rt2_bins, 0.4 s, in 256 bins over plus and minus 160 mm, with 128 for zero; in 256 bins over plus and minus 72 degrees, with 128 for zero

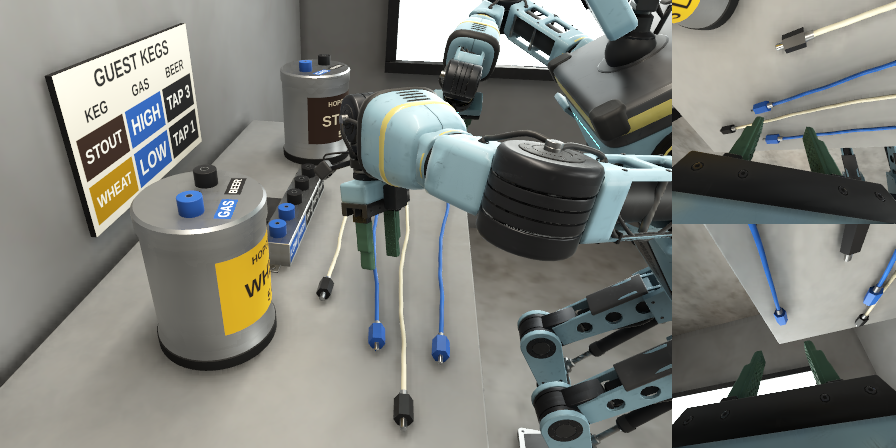R 379 -366 113, -2 -70 -71, 100 -3 1, 55. L 510 239 108, -14 26 -96, -52 -84 -15, 55. Base. Camera 481 885 546, 13 -85 -51, -99 -15 1

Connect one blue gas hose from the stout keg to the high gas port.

0 128 117 121 128 128 128 127 107 145 121 137 140 103 126 128 128 128
